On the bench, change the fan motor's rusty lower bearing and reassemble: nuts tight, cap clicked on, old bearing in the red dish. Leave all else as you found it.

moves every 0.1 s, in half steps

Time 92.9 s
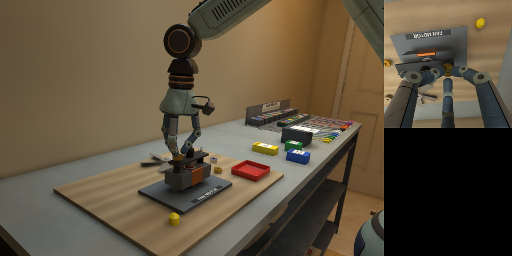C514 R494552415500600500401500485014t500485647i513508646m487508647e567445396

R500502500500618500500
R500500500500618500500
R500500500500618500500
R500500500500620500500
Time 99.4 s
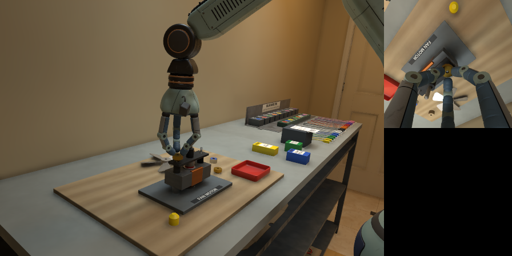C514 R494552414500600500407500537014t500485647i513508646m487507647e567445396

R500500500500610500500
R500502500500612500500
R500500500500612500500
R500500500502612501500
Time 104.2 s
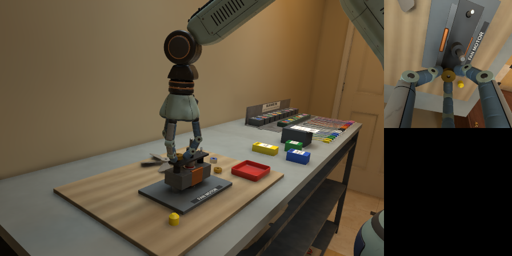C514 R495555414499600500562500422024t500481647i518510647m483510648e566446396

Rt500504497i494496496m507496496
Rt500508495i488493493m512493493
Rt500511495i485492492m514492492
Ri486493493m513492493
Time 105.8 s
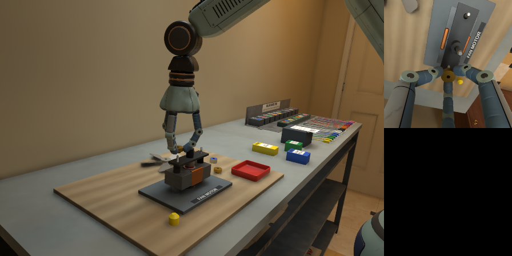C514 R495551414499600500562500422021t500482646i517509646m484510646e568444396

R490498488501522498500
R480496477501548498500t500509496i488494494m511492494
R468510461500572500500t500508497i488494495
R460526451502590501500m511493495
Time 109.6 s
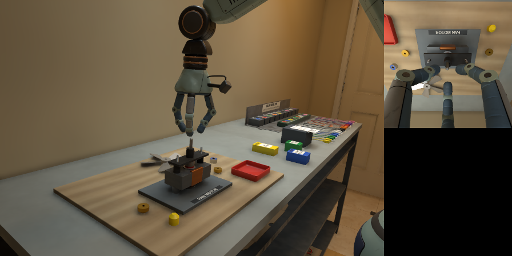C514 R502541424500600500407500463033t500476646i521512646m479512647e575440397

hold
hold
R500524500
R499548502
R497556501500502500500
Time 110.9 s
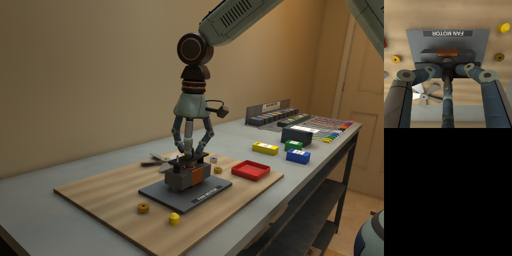C514 R502556424500600500407500464030t500477646i520512646m480511647e570444400

Rt500504500m505498500
Rt500504500i496498500m505497499
Rt500504501i496498501m505497500
Rt500504500i496498500m504497500
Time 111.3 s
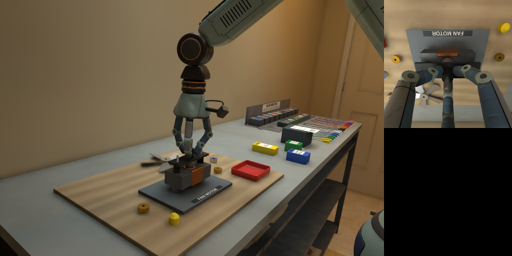C514 R502556424500600500407500464019t500482647i515509647m486509647e570444400

Rt500504500i496497500m501499500
Rt500500499i495497500m499500500
Rt500503499i497498498m504497498
Rt500507497i492495495m510494495
Rt500509496i491495494m512493494
R500496500
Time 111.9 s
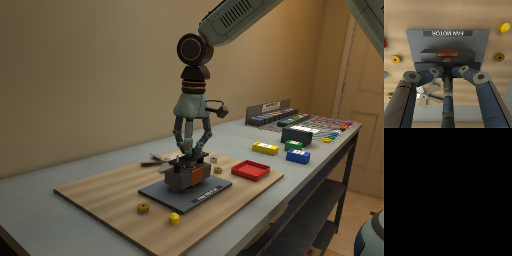C514 R502556424500600500407500464015t500483646i513508646m487508647e570444400

R500488500
R500472500
R500458500
R500450500
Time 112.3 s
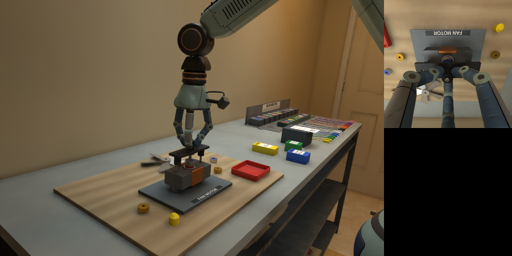C514 R502549424500600500407500464015t500484646i512508646m487508647e572442399

R500450500t500509496i491494495m511492494
R500452500t500510496i489493494m512491493
R500458500t500511495i488492493m513490492
R500472500
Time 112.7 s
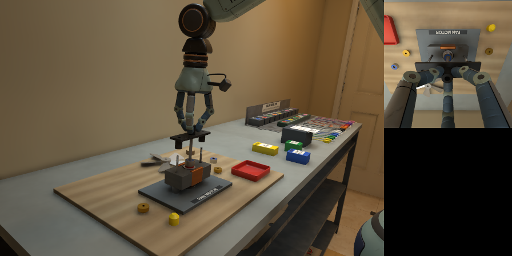C514 R502540424500600500407500464015t500484646i512508646m487508646e576439397

Rm513491492
hold
hold
hold
R512496490
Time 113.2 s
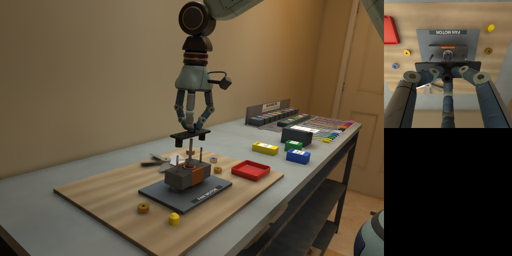C514 R502539424500600500407500464015t500484646i512508646m487508646e576439397

R527496478
R545516460
R557540448500502500500
R560564448
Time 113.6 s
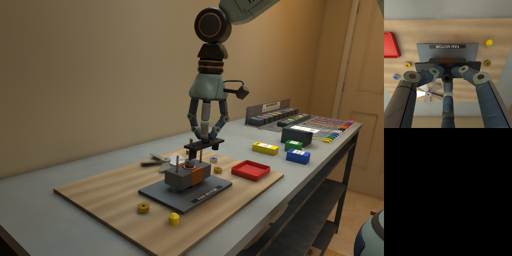C514 R513545415500600500406500465015t500484646i512508646m487508646e582435394

R555580454
R540592466498502499500
R527596478
R513578488m512490493
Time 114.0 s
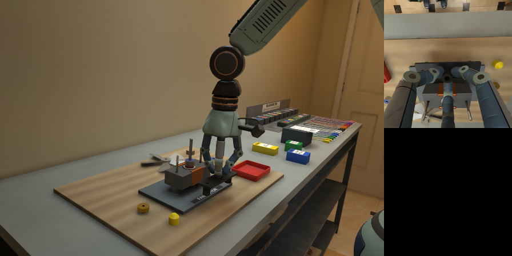C514 R520562409500600500406500466015t500484646i512508646m487508646e579437394

R505556494
R503538499
R502528501t500509496i491494495m509492494
R500514500t500503499i497498499m503497499
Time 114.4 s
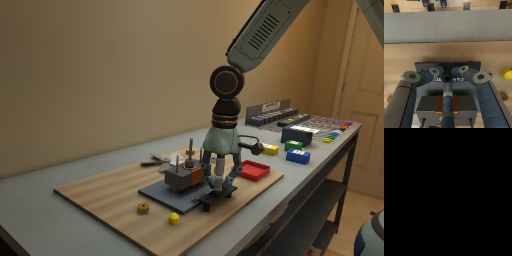C514 R521572408501600500406500466015t500483646i512508646m487507646e573441396

Rt500499500i501501500m499501500
Rt500497500i503502500m497502500
Rt500495500i504503500m496503500
Rt500493500i507504500m493504500
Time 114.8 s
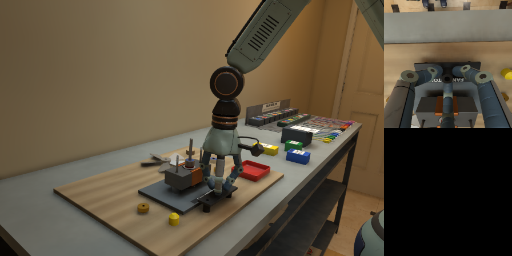C514 R521572408500600500406500466023t500479647i516510646m484510647e572441396

Rt500496500i505503500m495503500
hold
hold
hold
R500474500
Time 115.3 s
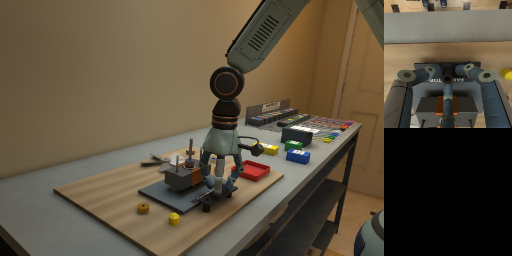C514 R521572408500600500406500466031t500476647i520512646m480512647e572441396

R499446502t500505500i497497500m504497500
R492420507t500504499i497497499m504497499
R484406514502500501500t500504500i497498500m503498500
R468400528t500503499i497498499m504498499
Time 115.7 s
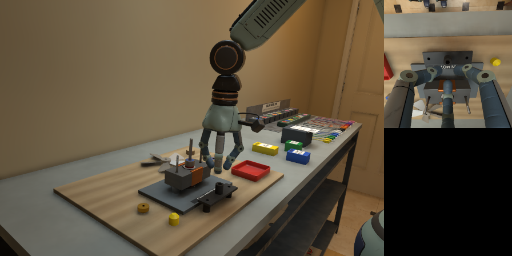C514 R519556410500600500406500466024t500480646i517510646m483510646e582435393

R452408543500498500500t500501501i499500501m501500501
R436428555t500503499i497498499m504498499
R433452558t500499501i500500501m499500501
R448484545t500499500
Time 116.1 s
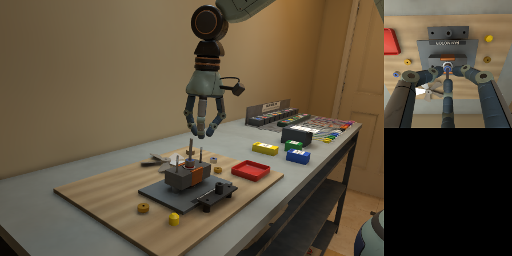C514 R507541420500600500406500465019t500482646i515509646m485509646e580437395

R464504531
R483510516m499501500
R496504504
hold
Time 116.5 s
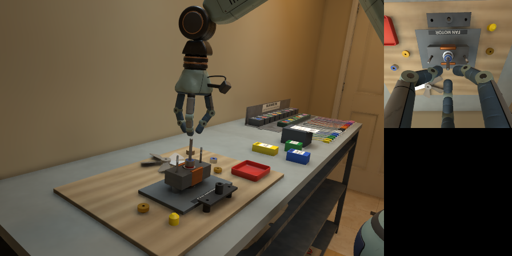C514 R502541424500600500406500465022t500481647i516509647m484509647e575439398

hold
R501528498500498500500
R501554498
R500564500500498500500
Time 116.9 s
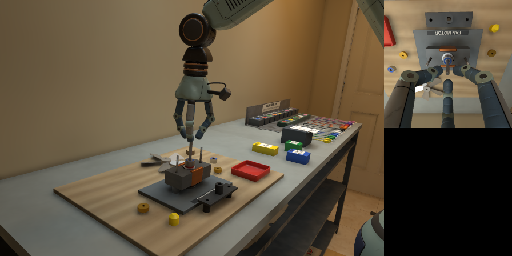C514 R503545424500600500407500464022t500481647i516509647m484510647e573441398

R500558500
R500548500
R500532500
R500516500
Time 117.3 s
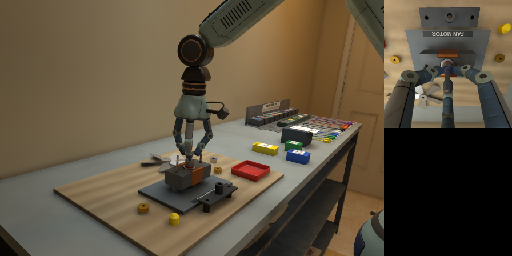C514 R502556424500600500407500463022t500481647i516509647m484510647e569444400

R500506500
hold
Rt500505500i495497500m504497500
hold
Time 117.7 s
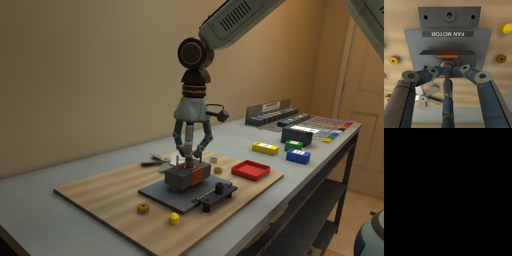C514 R502558424500600500407500463018t500483647i515508647m485509647e569444400

Rt500505500i495497500m505497500
Rt500505500i495497500m505497500
Rt500505500i495497500m505498500
Rt500505500i495497500m505497500
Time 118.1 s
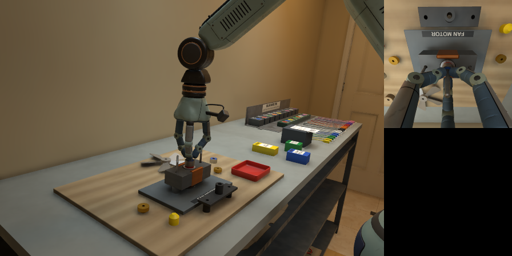C514 R502558424500600500407500463006t500489647i509505647m490506647e569444400

Ri494497500m505497500
Rt500503498i495498497m504498497
Rt500507496i490495493m509495494
Rt500511493i486492489m514492490
hold
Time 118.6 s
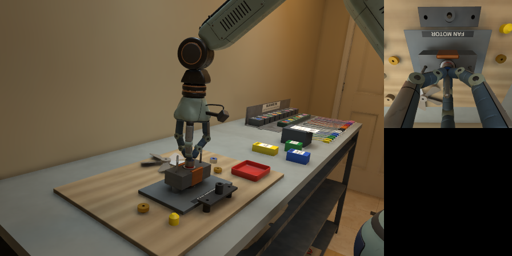C514 R502558424500600500407500463003t500490646i507504647m491505647e569444400

R500494500
R500486500t500510495i487492492
R500472500
R500462500
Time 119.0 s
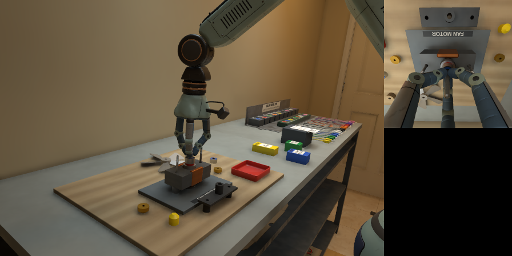C514 R502555424500600500407500463003t500490646i507504646m492505646e570443400

R500454500
R500452500
R500454500
R500460500
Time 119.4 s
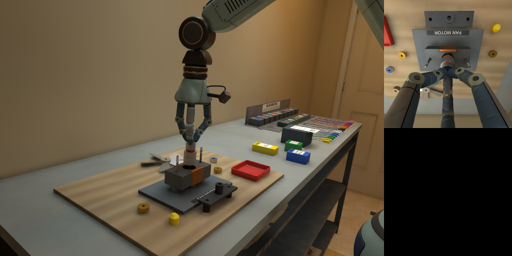C514 R502547424500600500407500463003t500490646i507504647m492505646e574440398

R500476500
R503492499
R500498500
R500498500
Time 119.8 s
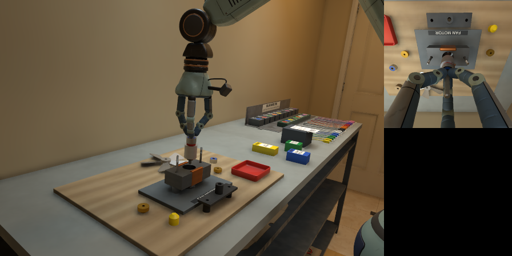C514 R503543424500600500407500463003t500490646i507504647m492505646e575440398

R501496503
R501482512
R501468525
R502470550
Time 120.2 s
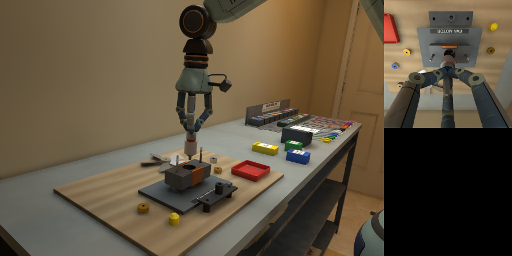C514 R502540425500600500407500463003t500490646i507504647m492505646e576439398

R503482573
R503496587
R502506589
R504512589500500500500
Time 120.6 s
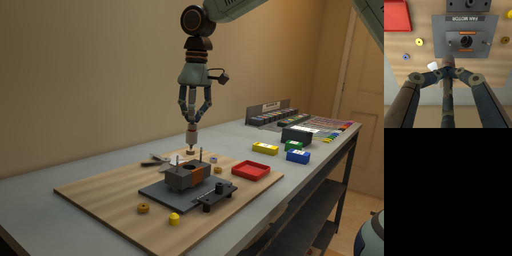C514 R503538444500600500407500463003t500490646i507504647m492505646e574443405

R504516589
R505520588
R503522587
R502524584
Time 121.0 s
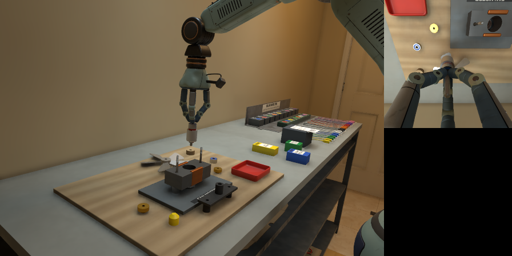C514 R503542463500600499407500463003t500490646i507504647m492505646e569451415

R503524587
R503526587
R504528585
R503530582
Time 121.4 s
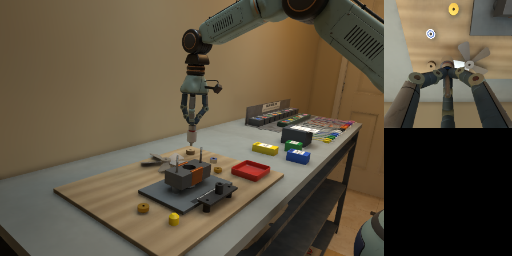C514 R503548480500600499407500463003t500490646i507504647m492505646e566462426

R502528580500502500500
R501526568
R502522550
R502512528
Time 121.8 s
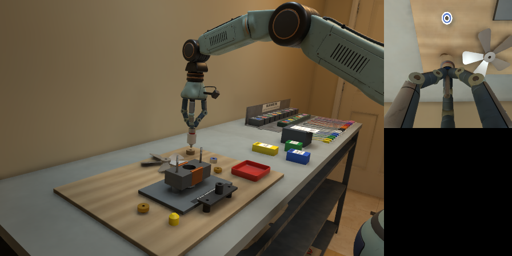C514 R504555497500600499407500464003t500490646i507504647m492505646e563475436

hold
hold
hold
Ri488492492m513491492
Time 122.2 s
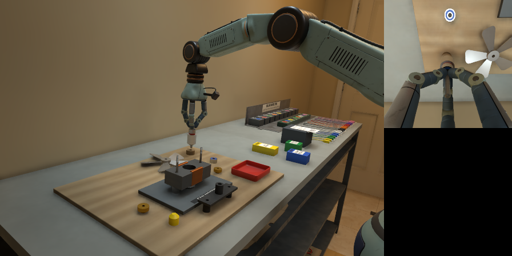C514 R504555498500600499407500464003t500490646i507504647m492505646e563476437

hold
R499500502
R499504506
R499512506
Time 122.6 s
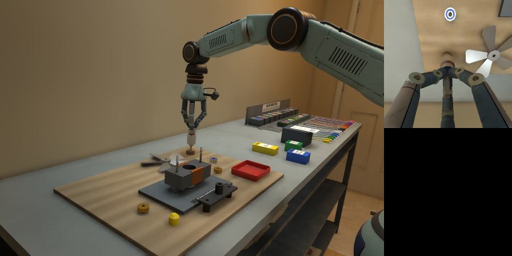C514 R503556498500600499407500464003t500490646i508504647m491504647e563477437

R499518502
R500516500
hold
R500500500
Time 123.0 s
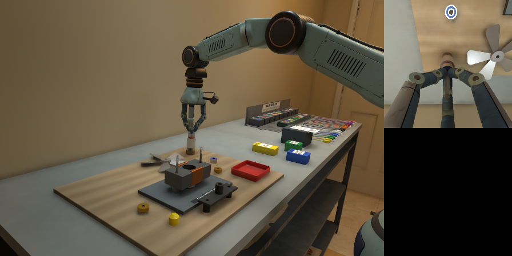C514 R503559499500600499407500464003t500490646i508504647m491504647e562479438

hold
hold
R500504500
R500510500t500508496i491494494m510494494
R500508500t500503499i497498498m504498498
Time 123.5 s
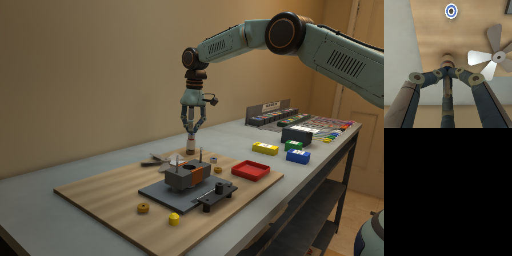C514 R503561499500600499407500464003t500490646i508504647m491504647e562479438

Rt500499500i501501500m499501500
Rt500497500i503502500m497502500
Rt500495500i504502500m496502500
Rt500492500i508505500m493504500
